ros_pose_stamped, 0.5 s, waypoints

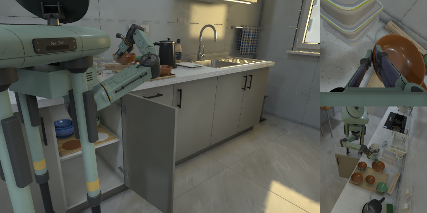R 821 235 969, 20 73 -65, 96 -1 29, 7. Base. Camera -393 -631 1150, 86 39 -34, 42 -91 2
pose: {position: {x: 0.8210, y: 0.2350, z: 0.9694}, orientation: {x: -0.602, y: -0.679, z: -0.376, w: 0.186}}
gripper: {position: 0.0071}
base: {forward: 0.0000, left: 0.0000, turn_left: 0.000}

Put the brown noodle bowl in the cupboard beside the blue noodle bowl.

pose: {position: {x: 0.6612, y: 0.1176, z: 0.9713}, orientation: {x: -0.528, y: -0.744, z: -0.337, w: 0.232}}
gripper: {position: 0.0003}
base: {forward: 0.0001, left: 0.0000, turn_left: 0.000}
